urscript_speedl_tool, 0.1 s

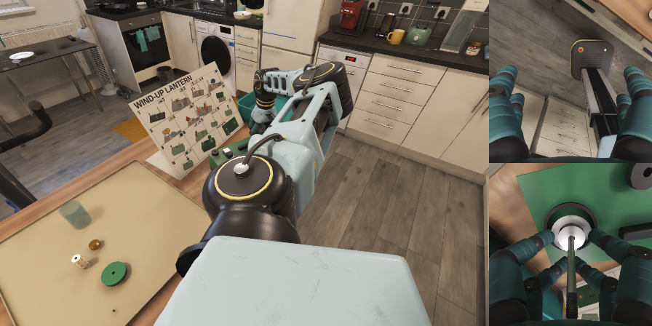R 63 520 687, -3 100 7, -92 0 -40, 35, tips 19 -25 131, 19 27 131, -19 6 130, -19 -5 130. L -303 278 -275, 0 100 0, 12 0 99, 112, tips 19 66 131, 19 -66 131, -19 -66 131, -19 66 131. Base. Head -83 44. Camera 622, 0 69 72, 100 0 0

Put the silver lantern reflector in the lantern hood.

speedl(in_tool([0.000, 0.000, 0.000, 0.00, 0.00, 0.00]), a=5) # right
rq_move(209) # right
set_thumb([0.000, -0.044, 0.009]) # right
set_index([0.000, 0.090, 0.029]) # right
set_middle([0.000, 0.070, 0.038]) # right
set_ring([0.000, -0.065, 0.038]) # right
speedl(in_tool([0.000, 0.000, 0.000, 0.00, 0.00, 0.00]), a=5) # left
rq_move(0) # left
set_thumb([0.000, 0.000, 0.000]) # left
set_index([0.000, 0.000, 0.000]) # left
set_middle([0.000, 0.000, 0.000]) # left
set_ring([0.000, 0.000, 0.000]) # left
set_base([0.000, 0.000, 0.00])
set_head([0.00, 0.00])
